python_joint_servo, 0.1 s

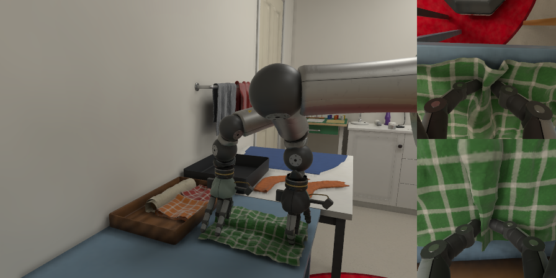R joints 85 -22 -126 27 -68 27 56, 622 72 18, 0 0 -100, 0 100 0, 7, tips 0 -14 145, 23 102 130, 0 11 146, -23 103 129. L joints 90 23 -113 115 -69 -10 88, 404 83 18, 0 0 -100, 5 100 0, 12, tips 0 15 145, 23 -102 129, 0 -15 146, -23 -102 129. Torso joints 707. Camera 283 869 448, 43 -88 -19, -90 -44 0
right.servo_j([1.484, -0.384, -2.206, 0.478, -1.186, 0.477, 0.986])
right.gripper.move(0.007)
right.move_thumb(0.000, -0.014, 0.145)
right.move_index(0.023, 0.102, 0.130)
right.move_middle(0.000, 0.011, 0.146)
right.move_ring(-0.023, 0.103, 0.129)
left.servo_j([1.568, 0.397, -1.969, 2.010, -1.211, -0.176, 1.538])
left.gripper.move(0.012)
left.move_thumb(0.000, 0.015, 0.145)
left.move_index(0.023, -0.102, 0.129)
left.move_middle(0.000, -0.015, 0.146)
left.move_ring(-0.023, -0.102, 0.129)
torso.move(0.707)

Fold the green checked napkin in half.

right.servo_j([1.477, -0.400, -2.235, 0.459, -1.173, 0.504, 0.993])
right.gripper.move(0.000)
right.move_thumb(0.000, -0.009, 0.145)
right.move_index(0.023, 0.103, 0.129)
right.move_middle(0.000, 0.007, 0.146)
left.servo_j([1.565, 0.405, -1.973, 2.014, -1.205, -0.182, 1.532])
left.gripper.move(0.004)
left.move_thumb(0.000, 0.010, 0.145)
left.move_middle(0.000, -0.011, 0.146)
